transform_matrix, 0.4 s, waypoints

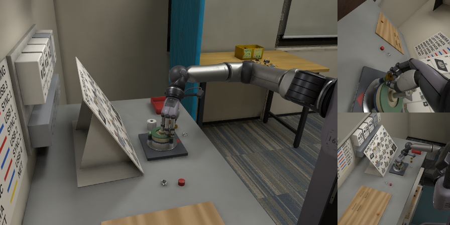R 392 -411 73, 10 6 -99, 76 64 11, 7, tips 11 30 104, 22 52 106, 5 46 104, -9 35 48. Base. Camera 872 262 546, -51 -74 -43, -83 56 4
matrix: -0.639 0.763 0.096 0.392 0.769 0.636 0.064 -0.411 -0.012 0.114 -0.993 0.073; gripper: 0.007; thumb: 0.011 0.030 0.104; index: 0.022 0.052 0.106; middle: 0.005 0.046 0.104; ring: -0.009 0.035 0.048
base: 0.000 0.000 0.000

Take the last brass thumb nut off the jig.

matrix: -0.999 0.038 0.003 0.391 0.038 0.992 0.118 -0.411 0.001 0.118 -0.993 0.073; gripper: 0.000; thumb: 0.016 0.046 0.097; index: 0.017 0.034 0.099; middle: 0.004 0.039 0.101; ring: -0.009 0.036 0.047
